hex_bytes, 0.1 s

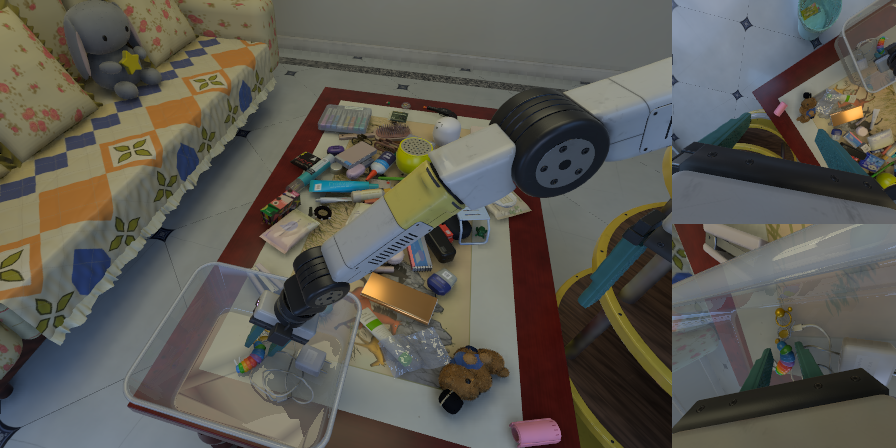R -147 701 338, -48 88 0, 87 47 -16, 38. L 294 323 157, 0 100 0, -50 0 87, 110. Camera 1243, 0 72 69, 100 0 0

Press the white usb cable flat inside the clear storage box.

800800800800800800A63800800800800800800000
